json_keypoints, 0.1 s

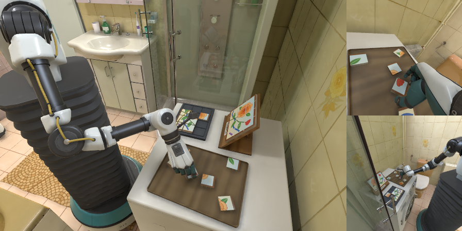R 345 -545 37, 24 -5 -97, -18 -98 0, 38, tips 15 10 125, 15 83 125, 7 43 74, -10 41 66, -21 39 59. Base. Camera 108 -892 674, 34 67 -66, 88 -48 -4
{"arm": {"points": [316.0, -539.3, 153.4, 350.6, -516.2, 37.2, 340.0, -573.1, 37.2], "thumb": [14.9, 10.4, 124.5], "index": [14.5, 83.1, 125.4], "middle": [6.5, 43.3, 74.4], "ring": [-9.6, 40.8, 65.6], "little": [-21.0, 39.4, 59.4]}, "base": [0.0, 0.0, 0.000]}

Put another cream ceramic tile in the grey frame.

{"arm": {"points": [314.7, -542.1, 151.8, 348.5, -519.4, 35.3, 337.5, -576.1, 35.4], "thumb": [14.9, 10.6, 124.5], "index": [14.5, 83.1, 125.5], "middle": [6.5, 43.3, 74.5], "little": [-20.9, 39.4, 59.1]}, "base": [0.0, 0.2, 0.000]}
